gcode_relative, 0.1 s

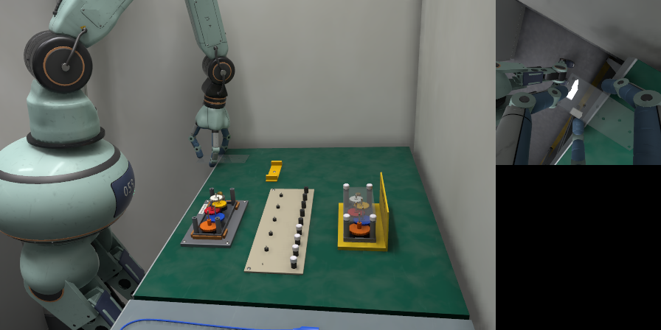R 241 232 12, -22 4 -98, 96 -20 -22, 59, tips 0 -25 147, 38 22 147, -38 22 147. Base. Camera 426 -980 475, -6 92 -38, 100 3 -8

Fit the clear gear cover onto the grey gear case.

G91 G1 X0.0 Y0.0 Z0.0 A0.0 B0.0 C0.0 S54.2
M100 (index) -0.9 -0.7 0.0
M100 (middle) 1.4 -0.9 0.0
